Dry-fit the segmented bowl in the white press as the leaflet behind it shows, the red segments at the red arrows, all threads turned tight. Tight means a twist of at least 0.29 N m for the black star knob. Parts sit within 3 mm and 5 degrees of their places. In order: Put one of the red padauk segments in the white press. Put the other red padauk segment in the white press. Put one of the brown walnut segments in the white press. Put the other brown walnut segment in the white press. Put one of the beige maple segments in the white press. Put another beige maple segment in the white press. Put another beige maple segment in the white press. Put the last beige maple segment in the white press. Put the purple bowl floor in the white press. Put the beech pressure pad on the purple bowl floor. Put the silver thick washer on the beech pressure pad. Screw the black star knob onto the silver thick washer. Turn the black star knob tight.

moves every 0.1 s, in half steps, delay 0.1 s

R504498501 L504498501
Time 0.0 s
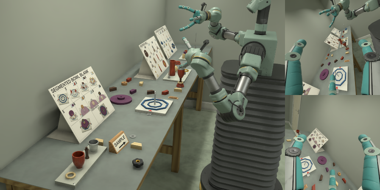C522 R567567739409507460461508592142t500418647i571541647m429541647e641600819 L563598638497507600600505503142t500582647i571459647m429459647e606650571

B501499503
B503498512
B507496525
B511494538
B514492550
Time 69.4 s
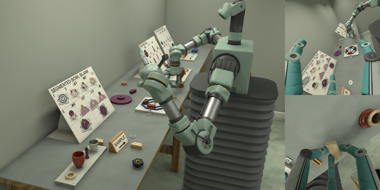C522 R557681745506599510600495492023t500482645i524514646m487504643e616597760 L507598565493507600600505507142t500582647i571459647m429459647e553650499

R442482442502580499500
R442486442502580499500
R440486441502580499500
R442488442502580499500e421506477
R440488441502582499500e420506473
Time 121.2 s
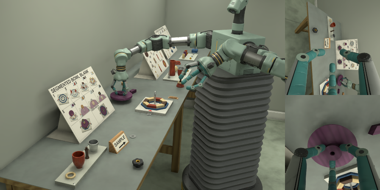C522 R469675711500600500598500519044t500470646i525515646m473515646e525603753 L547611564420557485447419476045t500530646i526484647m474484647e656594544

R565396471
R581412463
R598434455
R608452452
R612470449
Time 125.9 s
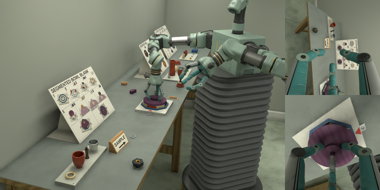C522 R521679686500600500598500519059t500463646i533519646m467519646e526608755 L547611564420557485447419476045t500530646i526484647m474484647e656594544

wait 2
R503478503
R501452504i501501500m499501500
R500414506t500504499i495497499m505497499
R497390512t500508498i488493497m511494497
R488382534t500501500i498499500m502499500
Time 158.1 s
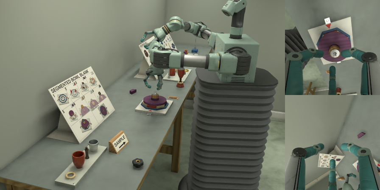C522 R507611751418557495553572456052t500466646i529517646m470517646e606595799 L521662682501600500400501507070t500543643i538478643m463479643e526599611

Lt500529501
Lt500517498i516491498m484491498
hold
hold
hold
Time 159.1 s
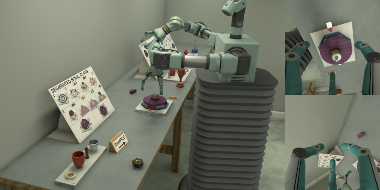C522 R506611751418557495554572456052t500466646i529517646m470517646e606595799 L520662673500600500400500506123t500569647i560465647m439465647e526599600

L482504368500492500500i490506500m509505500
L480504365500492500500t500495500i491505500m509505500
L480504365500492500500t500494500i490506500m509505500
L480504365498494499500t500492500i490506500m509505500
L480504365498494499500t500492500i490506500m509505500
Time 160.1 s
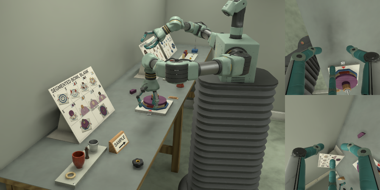C522 R507611751418557495553572456052t500466646i529517646m470517646e606595799 L511665617500600500400500495070t500547647i534480647m464479647e540598551

L480504365499492502500t500497499i493504498m508504498
L480504365500494500500t500496500i499500500m502501500
L480504365498494499500t500497499i497501499m503502499
L481504363498492499500t500493499i495503499m505503499
L480504365498492499500t500498500i502499500m498499500
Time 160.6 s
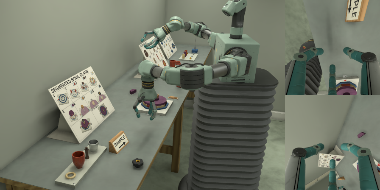C522 R507611751418557495553572456052t500466646i529517646m470517646e606595799 L506667589500600500401500490058t500540646i530482646m469482646e554598535

L480504365500492500500
L480504365499492502500
L480506365499492502500
L480506365499492502500
L480510367500492500500
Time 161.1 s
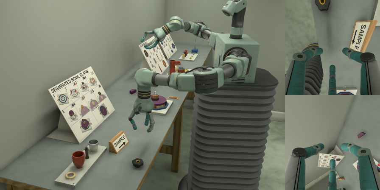C522 R507611751418557495553572456052t500466646i529517646m470517646e606595799 L501668560500600500401500484060t500538646i532481646m467481646e564599527

L480512367
L482516374498494501500
L485522385498494501500
L488528411498494501500
L493532438
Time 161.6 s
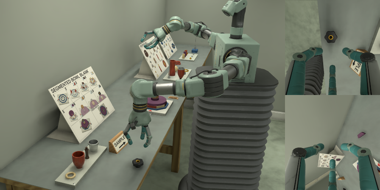C522 R506611750418557495553572456052t500466646i529517646m470517646e606595799 L497672534500600500402500479060t500538646i533481646m467481646e566601525

L497522468
hold
L501500498
hold
hold
hold
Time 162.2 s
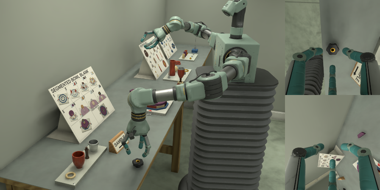C522 R506611750418557495553572456052t500466646i529517646m470517646e606595799 L496676528500600499402500478060t500538646i533481646m467481646e565602526

hold
hold
L501496502
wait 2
L503510503
L503524503
L505540506
L503546503502498501500
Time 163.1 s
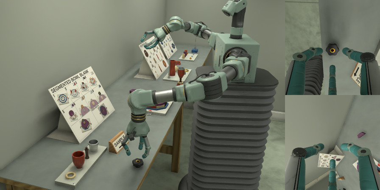C522 R507611751418557495553572456052t500466646i529517646m470517646e606595799 L496679528500600499402500478060t500538646i533481646m467481646e565604526

L503548503
L502546501t500496500i497502500m503502500
L501540502t500495500i496502500m504502500
L501530502500500500500i496502500m504502500
L504516501t500495500i496502500m504502500
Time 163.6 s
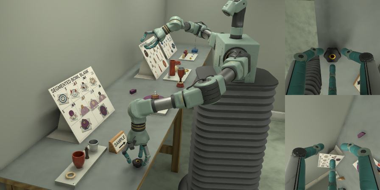C522 R506611750418557495554572456052t500466646i529517646m470517646e606595799 L496689529500600500403500477052t500534646i529483646m470483646e563609528

Lt500495500i496502500m504502500
Lt500495500i496502500m504502500
L502498501t500501500i496502500m504502500
Lt500498499i498502499m503502499
Lt500491497i491506496m510506496
Lt500485495i484510493m516509493
Lt500484494i481511492m518511492
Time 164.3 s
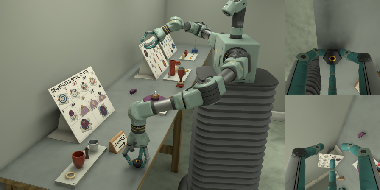C522 R507611751418557495553572456052t500466646i529517646m470517646e606595799 L496690529500600500403500477043t500529646i526485646m475485646e563609528

hold
hold
L503476503
L504454507
L508440531500498500500
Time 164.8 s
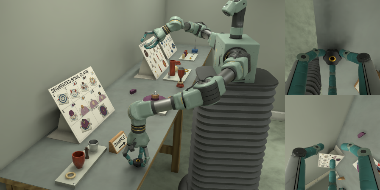C522 R506611750418558495554572456052t500466646i529517646m470517646e606595799 L496688529500600500403500477042t500529646i525485646m475486646e564608527

L512442560500496500500
L517450592500490500500
L519456614500486500500e495476503
L522462627500480500500
L523468631500478500500
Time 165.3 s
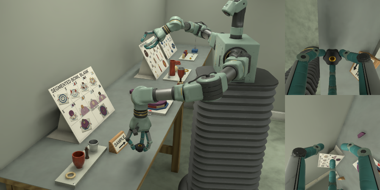C522 R506611750418557495553572456052t500466646i529517646m470517646e606594799 L499678547499600500405499470042t500529646i525485646m475486646e565603526

L524474634501476498500
L524476634502476499500
L524476634502474499500
L524476634502474501500
L524476634500474500500
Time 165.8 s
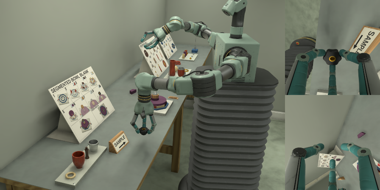C522 R506611751418558495554572456052t500466646i529517646m470517646e606594799 L503673575500600500412500453042t500529646i525485646m475486646e558602531

L524476634500474500500
L524476634500476500500
L524478632501476498500e436496569
L524478632502476499500
L523478631502474501500
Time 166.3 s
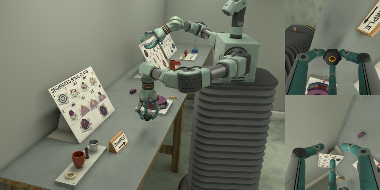C522 R506612751418558495554572456052t500466646i529517646m470517646e606595799 L509668607500600500423500436042t500529646i525485646m475486646e545602544

L523476631502474501500
L524476632500474500500
L524476632500476500500
L524476632500476500500
L523476631502476501500
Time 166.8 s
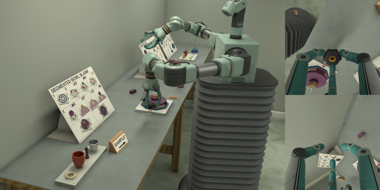C522 R506611751418557495553572456052t500466646i529517646m470517646e606595799 L513664632500600500435500424042t500529646i525485646m475486646e533602565

L523478631502474499500
L523478631502474501500i483512492m518510492
L524478632502474501500
L524478632502476501500
L525480630502476501500
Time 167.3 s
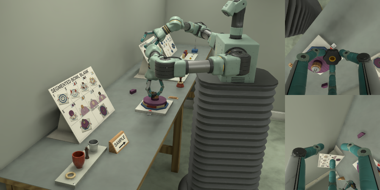C522 R506611751418558495554572456052t500466646i529517646m470517646e606595799 L517660661500600500450500414042t500529646i526486646m476485646e526602590

L523484623500478500500
L521488614500478500500
L517498594500484500500
L515506571502488501500
L509508540
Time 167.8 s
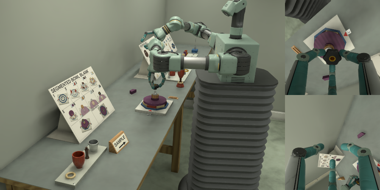C522 R507611751418557495553572456052t500466646i529517646m470517646e606595799 L521658684500600500463500407042t500529646i526486646m476485646e526602613

hold
hold
hold
Li481510492m516511493
hold
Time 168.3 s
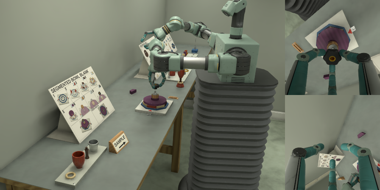C522 R506611751418557495553572456052t500466646i529517646m470517646e606595799 L521659686500600501464501407042t500529646i526486646m476485646e527603615

hold
hold
L504498495
hold
hold
L501496496
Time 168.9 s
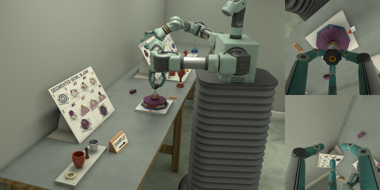C522 R506611751418557495553572456052t500466646i529517646m470517646e606595799 L522659686500600501463501407042t500529646i525485646m475486646e527603615

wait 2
L503504497
L504512495
L504516495i482512492m517510492
L501512496
L501508498
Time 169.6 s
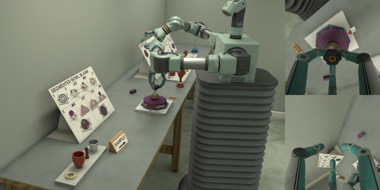C522 R507611751418557495553572456052t500466646i529517646m470517646e606595799 L522661685500600501463501407042t500529646i525485646m475486646e527605615

L501508498
L502508499
L502510499
L502514499
L503516497
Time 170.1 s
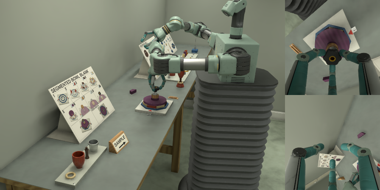C522 R507611751418557495553572456052t500466646i529517646m470517646e606595799 L521664686500600501463501407042t500529646i526485646m475486646e527606615

L503512497
hold
L503500497
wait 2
L503500497500522500500
L503500497500548500500
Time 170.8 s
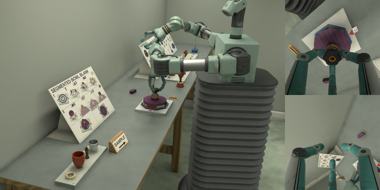C522 R507611751418557495553572456052t500466646i529517646m470517646e606595799 L521666686500600501462501408042t500528646i525485646m475486646e527607615

L503500497500584500500
L503500497499612502500
L501500496499630502500
L501500496499636502500
L501500496500638500500
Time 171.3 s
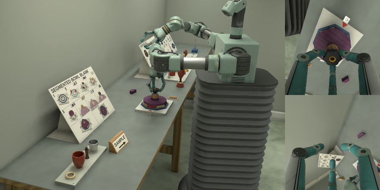C522 R507611751418557495553572456052t500466646i529517646m470517646e606595799 L521666686500600500408500460042t500528646i525485646m474486646e527601615

L501500496500638500500
L501500496500638500500
L503500497499638502500t500486495i484513492m519509492
L503500497499638502500e502484509
L503500497500638500500
